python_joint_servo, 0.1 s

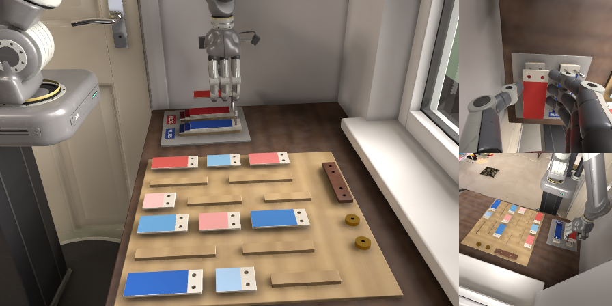R joints -7 28 31 112 -34 53 118, 477 269 96, 0 -1 -100, 12 -99 0, 46, tips 0 -36 176, 30 34 178, 0 34 178, -30 34 178. Torso joints 652. Camera 549 -877 548, -5 86 -50, 100 4 -2
arm.servo_j([-0.123, 0.494, 0.544, 1.948, -0.598, 0.932, 2.067])
arm.gripper.move(0.046)
arm.move_thumb(0.000, -0.036, 0.176)
arm.move_index(0.030, 0.034, 0.178)
arm.move_middle(0.000, 0.034, 0.178)
arm.move_ring(-0.030, 0.034, 0.178)
torso.move(0.652)

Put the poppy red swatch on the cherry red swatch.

arm.servo_j([-0.129, 0.505, 0.540, 1.949, -0.603, 0.921, 2.069])
arm.gripper.move(0.031)
arm.move_thumb(0.000, -0.031, 0.175)
arm.move_index(0.030, 0.031, 0.178)
arm.move_middle(0.000, 0.031, 0.178)
arm.move_ring(-0.030, 0.032, 0.177)
